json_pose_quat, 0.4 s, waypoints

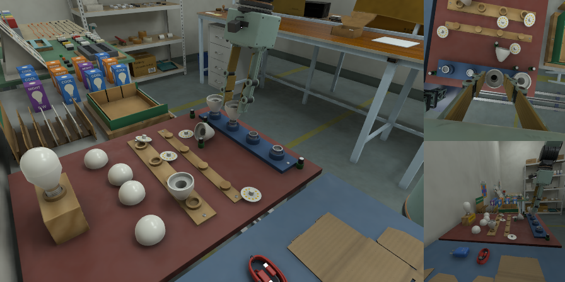R 336 -588 105, 20 0 -98, 0 -100 0, 56. Base. Camera 813 -87 436, -51 -65 -57, -79 61 0
{"arm": {"position": [0.336, -0.588, 0.105], "rotation": [0.002, 0.995, 0.001, 0.102], "gripper": 0.056}, "base": [0.000, 0.000, 0.000]}

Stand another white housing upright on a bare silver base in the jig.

{"arm": {"position": [0.338, -0.589, 0.098], "rotation": [0.001, 0.995, 0.001, 0.101], "gripper": 0.052}}
